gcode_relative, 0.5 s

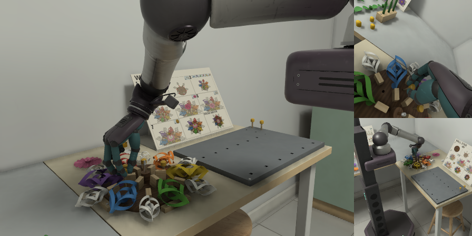R 489 265 52, 0 0 -100, 0 100 0, 6, tips 15 36 124, 24 55 125, 5 59 125, -10 43 56, -22 42 51. Base. Camera -92 581 339, 74 -62 -24, -65 -76 -3

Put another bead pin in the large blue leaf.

G91 G1 X1.0 Y0.1 Z-3.1 A0.0 B0.0 C0.0 S0.0
